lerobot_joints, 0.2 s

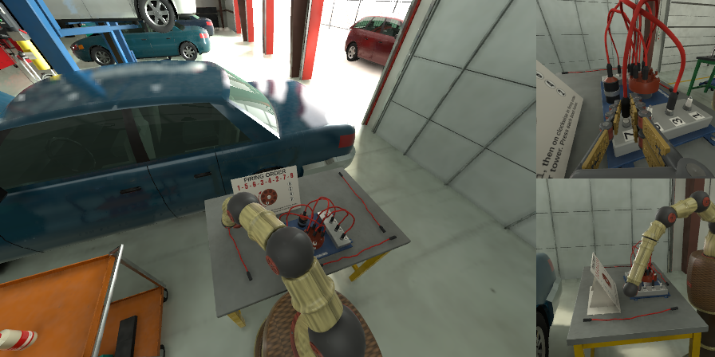R joints -19 53 44 58 -53 91 -21, 540 -57 91, -26 -93 -24, -96 27 1, 17. Torso joints 388. Base. Camera 58 169 1013, 66 -23 -71, -32 -95 0
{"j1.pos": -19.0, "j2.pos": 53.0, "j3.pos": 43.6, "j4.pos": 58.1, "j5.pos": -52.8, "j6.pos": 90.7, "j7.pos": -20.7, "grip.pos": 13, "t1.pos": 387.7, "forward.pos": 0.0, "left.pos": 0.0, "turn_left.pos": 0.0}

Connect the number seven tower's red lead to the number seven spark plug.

{"j1.pos": -19.0, "j2.pos": 53.5, "j3.pos": 43.5, "j4.pos": 57.8, "j5.pos": -52.8, "j6.pos": 90.7, "j7.pos": -20.7, "grip.pos": 0, "t1.pos": 387.7, "forward.pos": 0.0, "left.pos": 0.1, "turn_left.pos": 0.0}
